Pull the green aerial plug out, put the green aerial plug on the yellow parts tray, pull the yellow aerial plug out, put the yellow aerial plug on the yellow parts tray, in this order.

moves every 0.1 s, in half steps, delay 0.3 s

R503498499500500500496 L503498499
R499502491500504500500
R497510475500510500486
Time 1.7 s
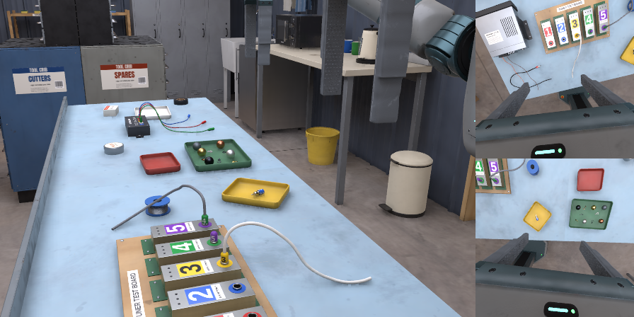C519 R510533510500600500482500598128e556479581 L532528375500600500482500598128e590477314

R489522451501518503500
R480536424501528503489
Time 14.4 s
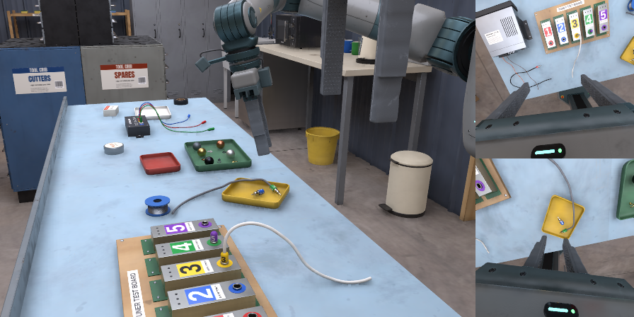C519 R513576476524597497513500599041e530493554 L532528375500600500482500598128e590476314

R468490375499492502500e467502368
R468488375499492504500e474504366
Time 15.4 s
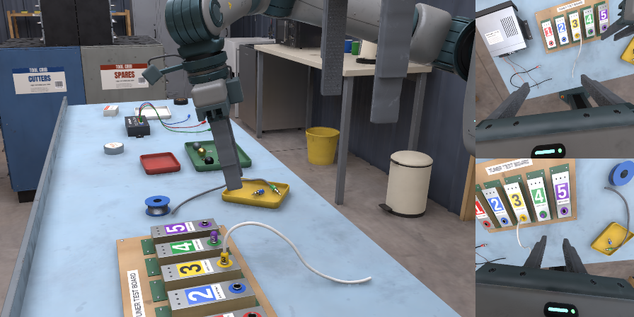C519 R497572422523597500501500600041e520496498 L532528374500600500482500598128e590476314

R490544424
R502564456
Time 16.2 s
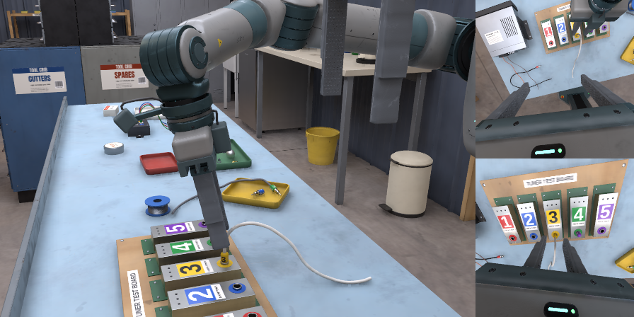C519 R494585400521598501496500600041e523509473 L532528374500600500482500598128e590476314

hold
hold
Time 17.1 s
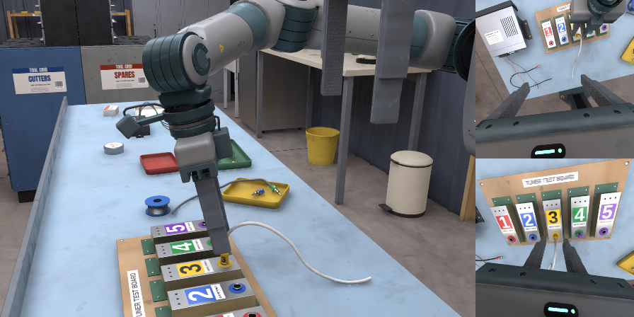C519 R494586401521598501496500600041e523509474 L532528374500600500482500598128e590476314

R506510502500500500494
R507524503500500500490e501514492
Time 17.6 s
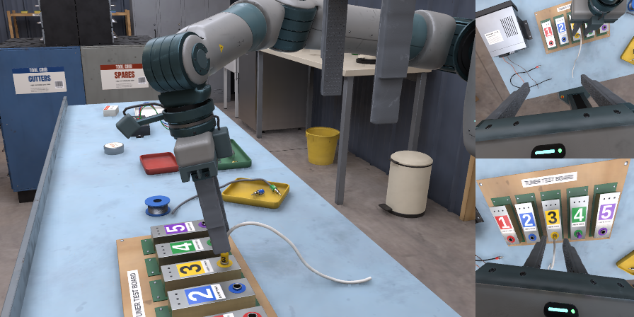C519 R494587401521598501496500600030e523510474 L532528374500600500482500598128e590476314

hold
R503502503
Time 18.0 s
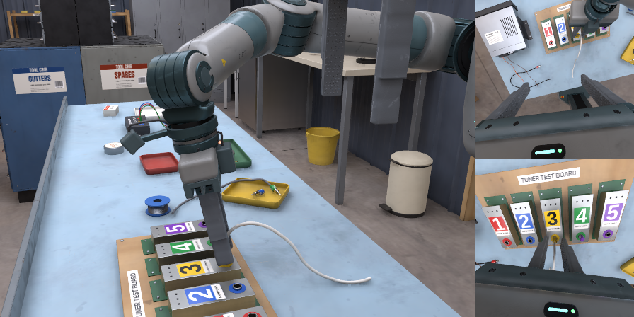C519 R495592401521598501496500600031e522511474 L532528374500600500482500598128e590476314

hold
hold
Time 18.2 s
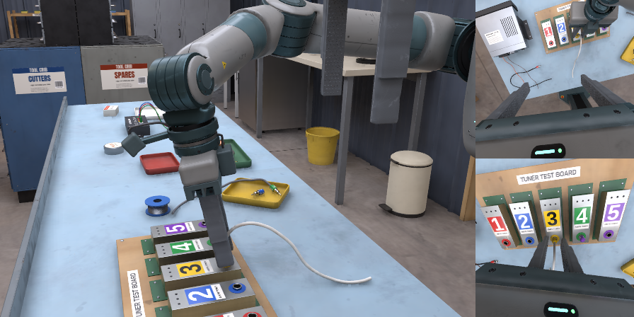C519 R495592401521598501496500600031e522512474 L532528374500600500482500598128e590476314

hold
hold
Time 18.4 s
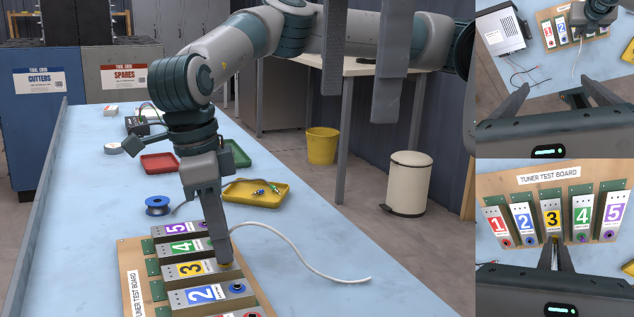C519 R495592401521598501496500600011e522512474 L532528374500600500482500598128e590476314

R503490503
R503482503
R503472503
R503460503
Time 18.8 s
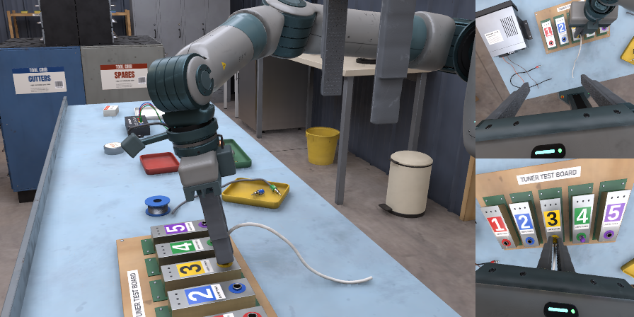C519 R495592401521598501496500600011e522512474 L532528374500600500482500598128e590476314

R503442503
R503432503
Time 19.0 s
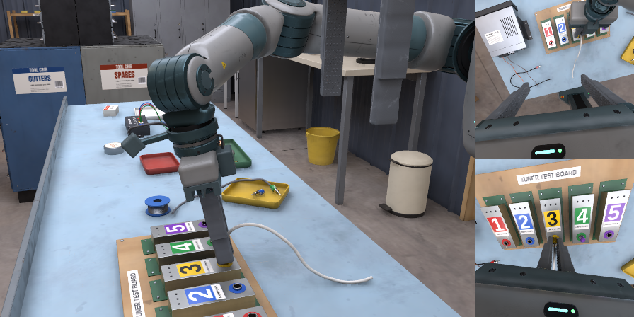C519 R495592401521598501496500600011e522511474 L532529374500600500482500598128e590477314

R503440503
R501456503
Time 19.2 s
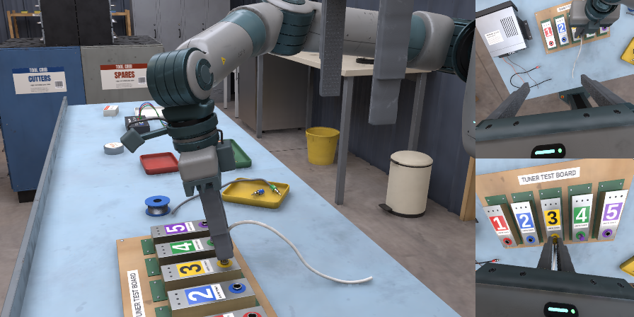C519 R495588401521598501496500600011e523509474 L532528374500600500482500598128e590476314

R499472502
hold
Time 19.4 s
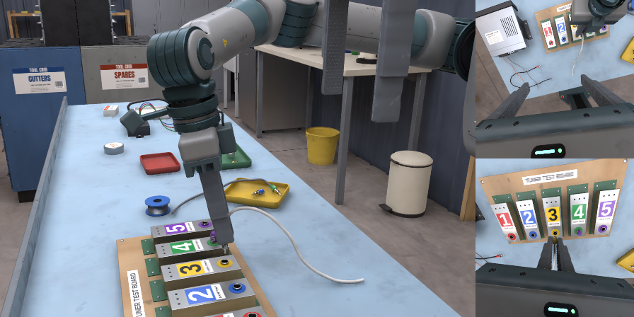C519 R496582401521598501496500600011e523506474 L532528374500600500482500598128e590476314

R503494503
hold
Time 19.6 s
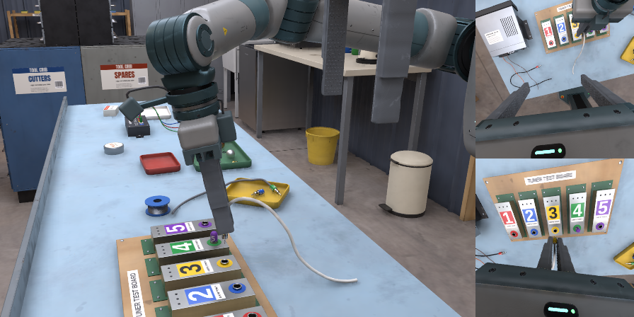C519 R495579401521598501496500600011e523505474 L532529374500600500482500598128e590477314

hold
hold
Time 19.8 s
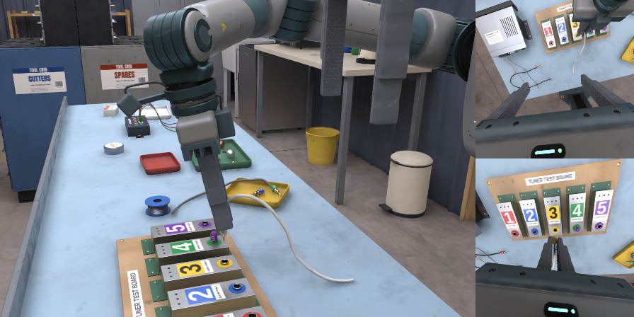C519 R495579401521598501496500600011e524504474 L532529374500600500482500598128e590477314

R506500519500502504500
R513500539500506506500
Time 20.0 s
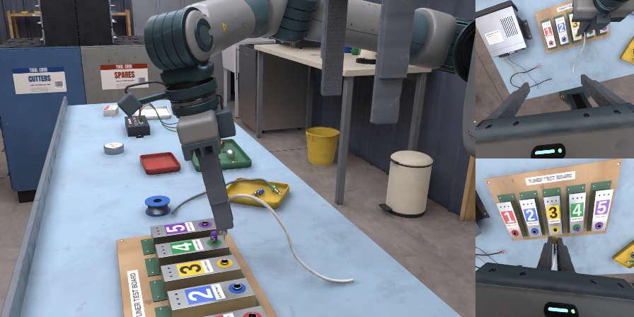C519 R495579401521598501496500600011e524504474 L532528374500600500482500598128e590476314

R521502570502510511500e483460584
R526502595501514515500
R532504613504518519500
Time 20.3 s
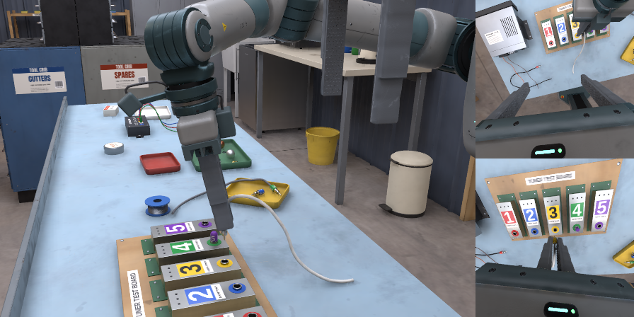C519 R496579402520598501496499600011e523503478 L532529374500600500482500598128e590476314

R535504622503520520500
R538504626503520520500
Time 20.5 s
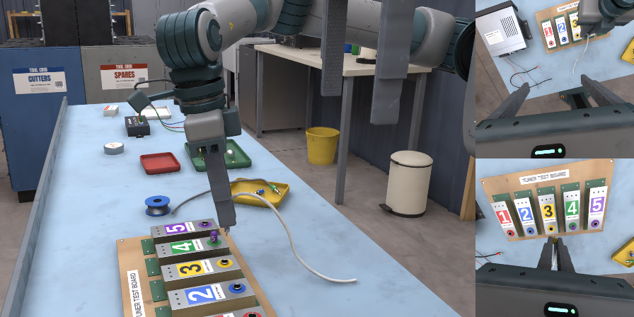C519 R497579408516599501500499600011e521498487 L532529374500600500482500598128e590476314

R537504627505520521500e512446609
R537504627505520521500e519446603
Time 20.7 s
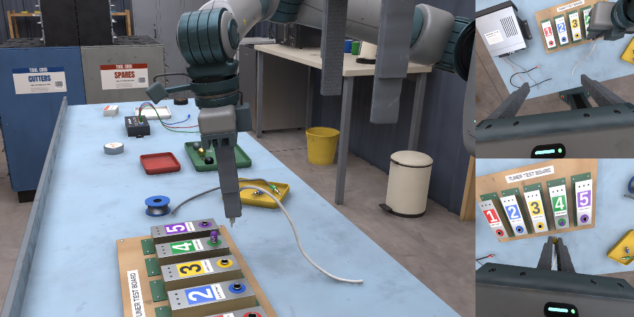C519 R500580417510600501505498600011e521493498 L532528374500600500482500598128e590476314

R537504629505522521500e523450596
R537504629505522521500e526456595
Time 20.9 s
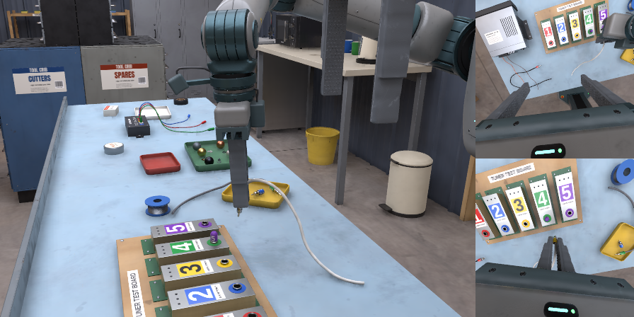C519 R503580428503600501511498599011e522488509 L532528374500600500482500598128e590476314

R537504629505522521500e528464590
R536504627505520521500e531466587
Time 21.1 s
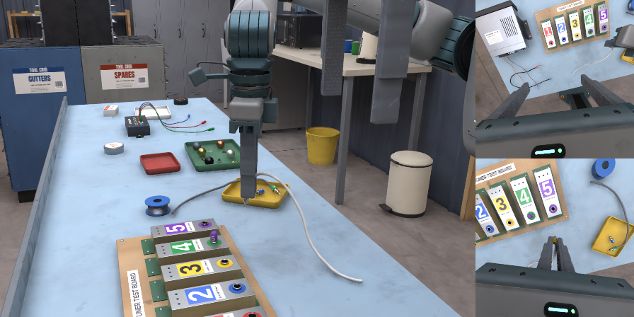C519 R506581438497600503518498598011e524483517 L532528374500600500482500598128e590476314

R534508624505520521500e529476582
R531524610504518519500e521490568
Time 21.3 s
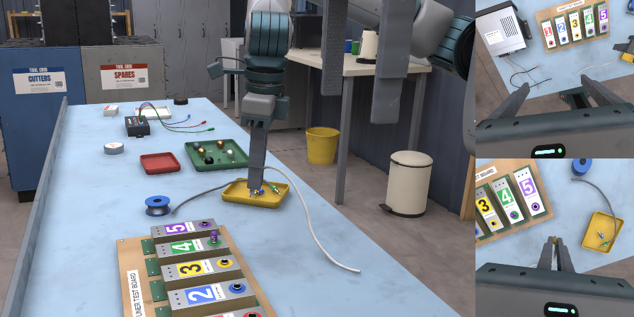C519 R509581449490599504524498597011e526479526 L532528374500600500482500598128e590477314

R527540592503516514500e504522557
R519548558503510510500e487550540
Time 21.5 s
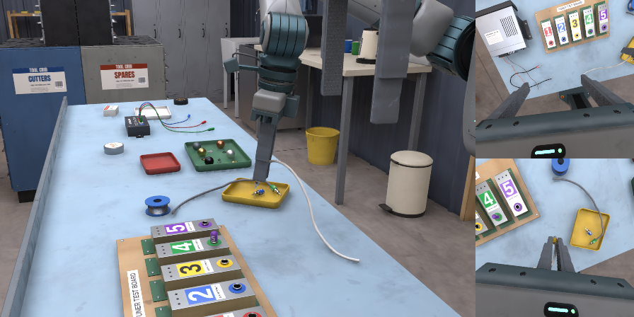C519 R512582460484599506530499595011e529476533 L532528374500600500482500598128e590477314

R510546531
R504532512
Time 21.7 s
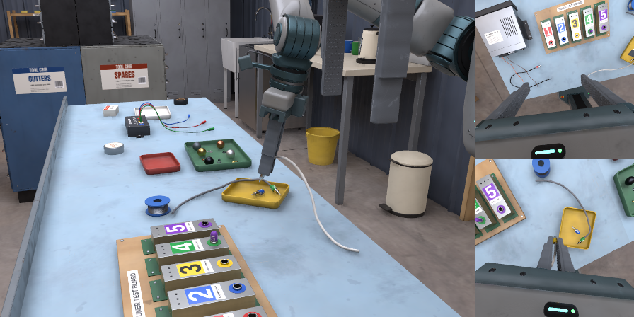C519 R515584470479597508535500594011e531477539 L532528375500600500482500598128e590477314

hold
hold
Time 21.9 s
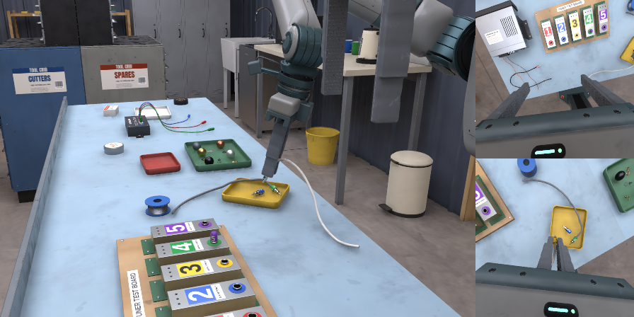C519 R516589474476597509538500593011e529482541 L532528375500600500482500598128e590477314

hold
hold
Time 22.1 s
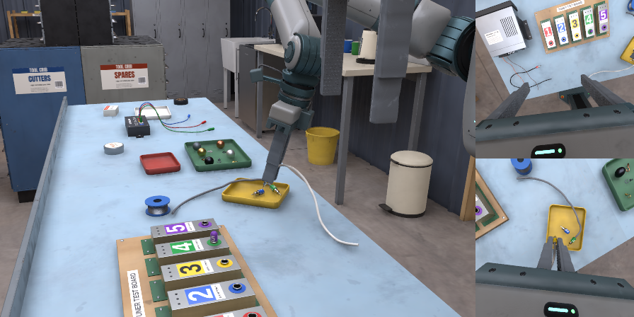C519 R516592475476597510538500592011e528483541 L532529374500600500482500598128e590477314

hold
hold
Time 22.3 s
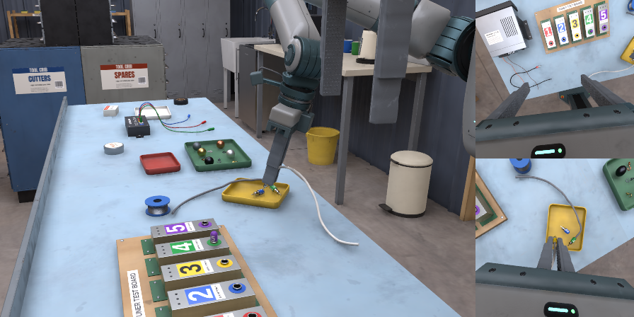C519 R516592475476597510538500592011e528483542 L532528374500600500482500598128e590477314

hold
R501498498
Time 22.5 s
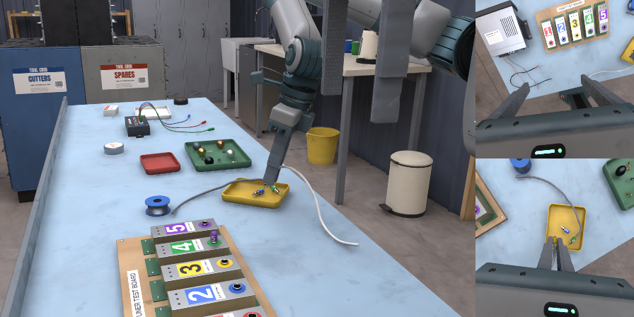C519 R516592475476597510538500592011e528483542 L532528374500600500482500598128e590477314

hold
hold
hold
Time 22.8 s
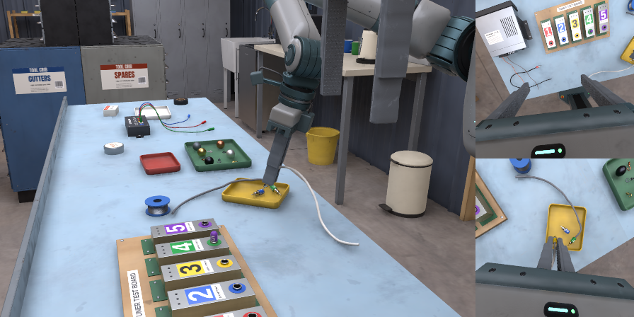C519 R516592475476597510538500592011e528483541 L532528374500600500482500598128e590477314

R502512501
R502522501
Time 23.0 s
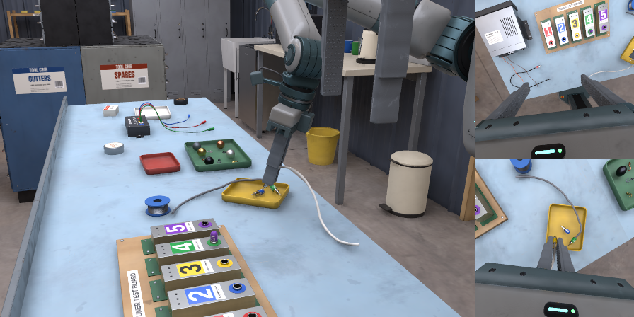C519 R516592475476597510538500592011e528483541 L532528374500600500482500598128e590477314

R502532501
R502530501
R502522501
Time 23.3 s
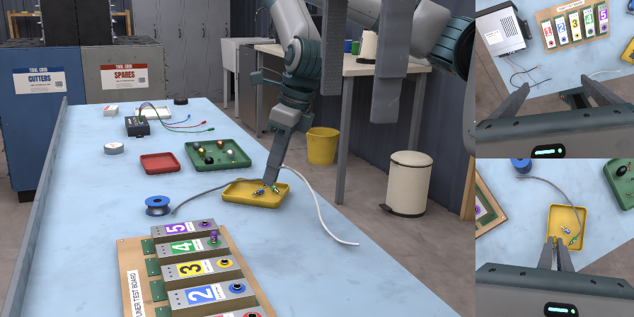C519 R516593475476597510538500592011e528485541 L532528374500600500482500598128e590477314

hold
hold
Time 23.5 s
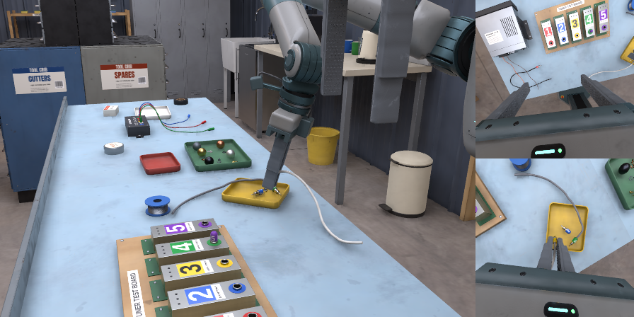C519 R516596475476597510538500592011e527487540 L532528374500600500482500598128e590477314

hold
R504498501500500500513
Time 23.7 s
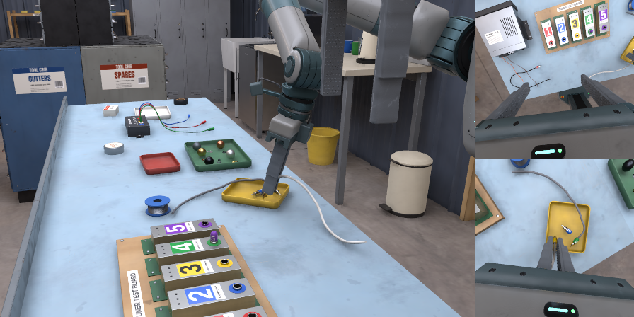C519 R516598475476597510538500592011e526488540 L532528374500600500482500598128e590477314

hold
hold
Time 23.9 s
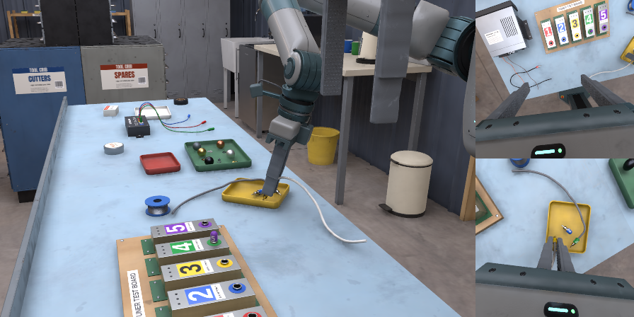C519 R516598475476597510538500592011e526488540 L532528374500600500482500598128e590477314

hold
R502496501
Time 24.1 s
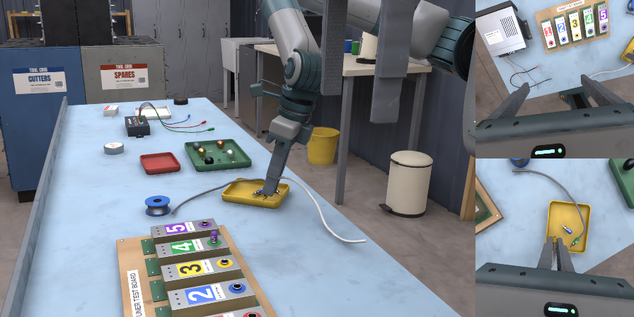C519 R516598475476597510538500592024e526488540 L532528374500600500482500598128e590477314

R500484500
R500468500500500500507
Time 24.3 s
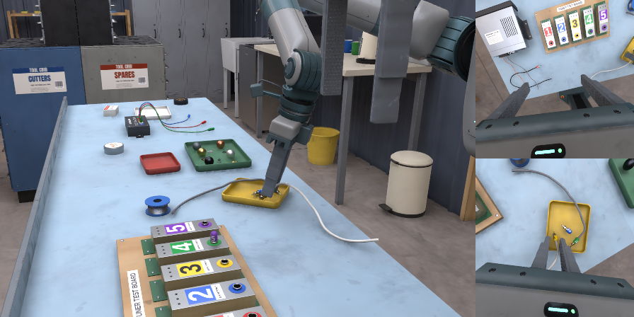C519 R516598475476597510538500592024e526488540 L532528374500600500482500598128e590477314

R502446501498500499500
R504428501497500497523e526456521
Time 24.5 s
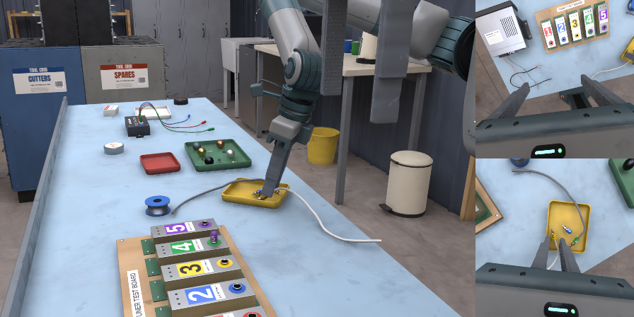C519 R516597475476597510538500592024e526487540 L532528374500600500482500598128e590477314

R506410502497500490500
R506396500495500485519
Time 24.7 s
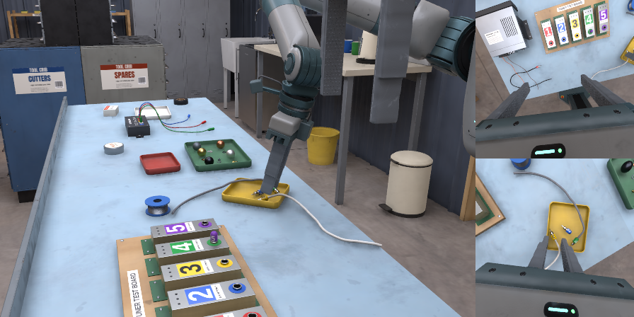C519 R516593475476597510538500592031e528485541 L532528374500600500482500598128e590477314

R507394498494500483500
R507400498492500482507
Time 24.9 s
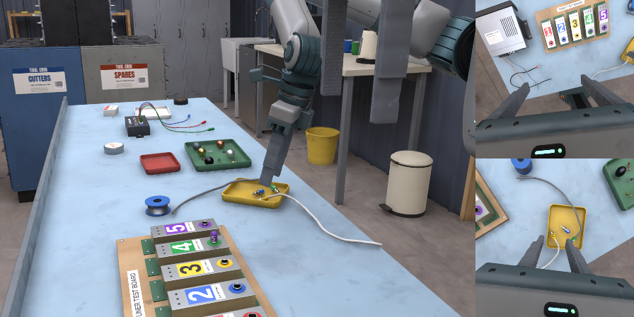C519 R516586475478597509538500592054e530481544 L532528374500600500482500598128e590477314

R504420500495500485500e525476524
R504442500495500490500
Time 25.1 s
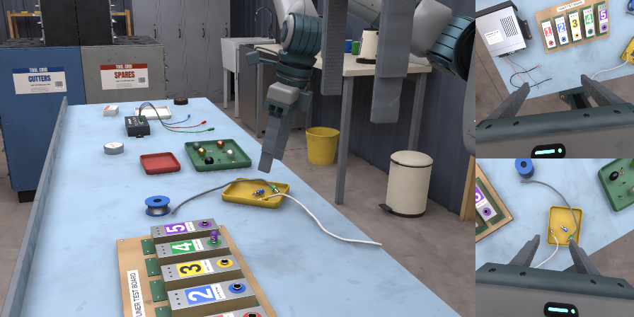C519 R517577475483598507538500592073e534477548 L532528374500600500482500598128e590477314

R504466500
R504484500499500497500
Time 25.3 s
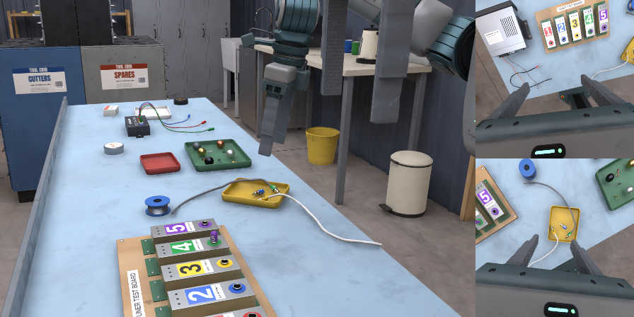C519 R517570474488599505538500592080e536475551 L532528374500600500482500598128e590477314

hold
R502498501
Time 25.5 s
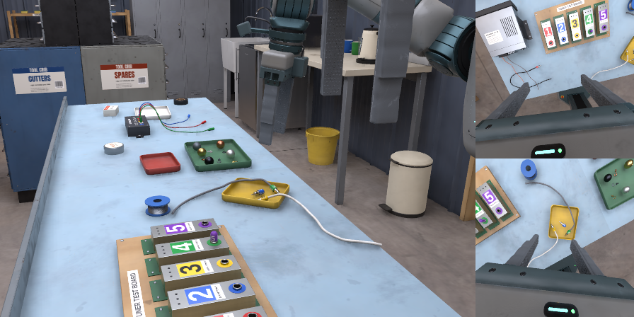C519 R517566474490599504538500592080e538473552 L532528374500600500482500598128e590477314

hold
hold
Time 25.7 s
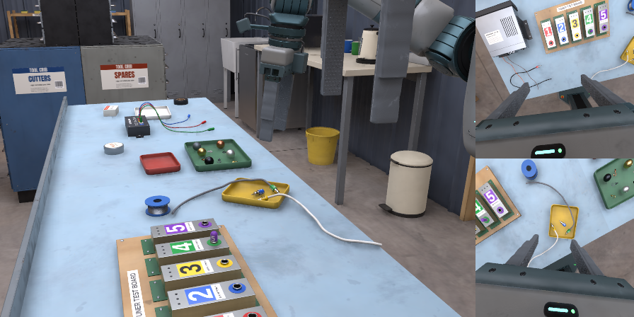C519 R518565474490599504538500592080e538473552 L532528374500600500482500598128e590477314

hold
hold
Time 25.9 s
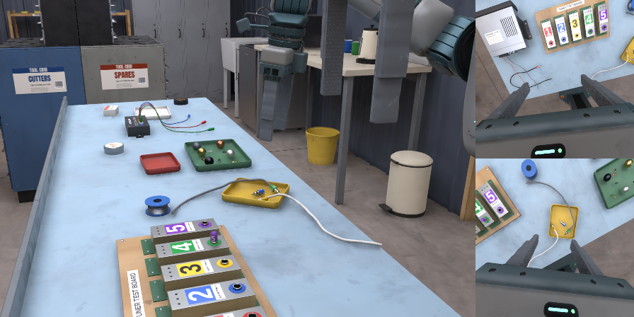C519 R518565474490599504538500592080e538473552 L532528374500600500482500598128e590477314

hold
hold
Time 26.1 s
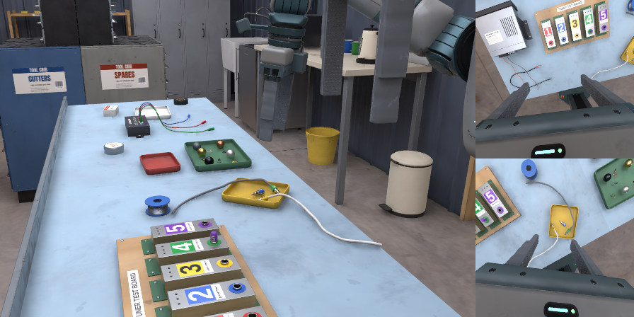C519 R518565474490599504538500592080e538473552 L532528374500600500482500598128e590477314

hold
hold
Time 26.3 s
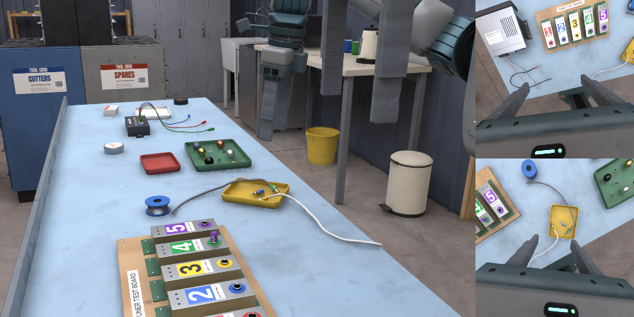C519 R518565474490599504538500592080e538473552 L532528374500600500482500598128e590477314

hold
hold
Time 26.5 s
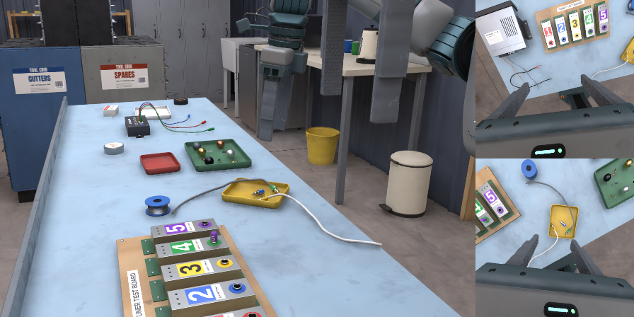C519 R518565474490599504538500592080e538473552 L532528374500600500482500598128e590477314

done
